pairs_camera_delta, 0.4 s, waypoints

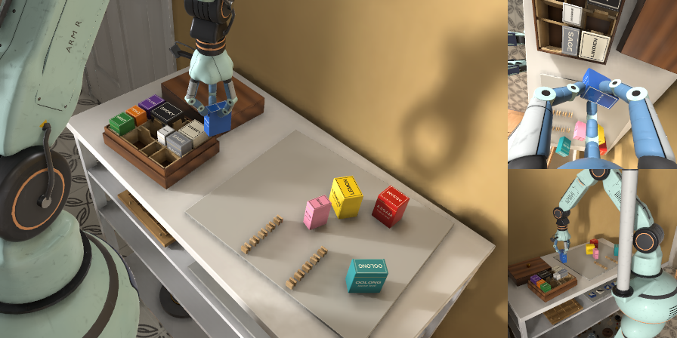R -93 -138 1057, -4 71 71, 85 -35 40, 26, tips 0 -20 145, 19 10 146, -19 10 146. Base. Camera 824, 5 -71 -71

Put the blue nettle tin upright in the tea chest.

position x=-85 y=-29 z=+39 rotation rx=+1.1 ry=-12.8 rz=-12.0 grip=-14 thumb thumb_x=+0 thumb_y=+10 thumb_z=-5 index index_x=-17 index_y=-7 index_z=-8 middle middle_x=+18 middle_y=-7 middle_z=-8
